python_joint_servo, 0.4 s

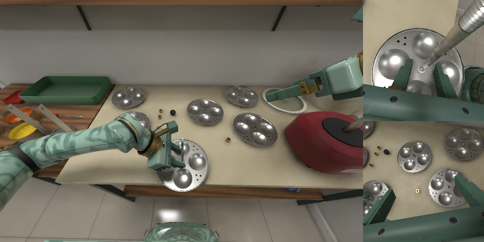R joints 94 79 -51 134 119 -92 -125, 467 -272 278, 56 30 -77, 49 -87 1, 110. L joints 66 39 -70 134 87 -79 -157, 367 6 67, 4 -63 -78, -100 -6 0, 39. Torso joints 219. Base. Camera 197 1 468, 64 1 -77, 1 -100 0
right.servo_j([1.636, 1.377, -0.888, 2.331, 2.076, -1.613, -2.188])
right.gripper.move(0.110)
left.servo_j([1.148, 0.675, -1.226, 2.340, 1.516, -1.371, -2.745])
left.gripper.move(0.039)
torso.move(0.219)
base.move(0.000, 0.000, 0.000)

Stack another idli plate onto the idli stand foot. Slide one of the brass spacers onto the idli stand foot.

left.servo_j([1.232, 0.774, -1.215, 2.423, 1.522, -1.480, -2.390])
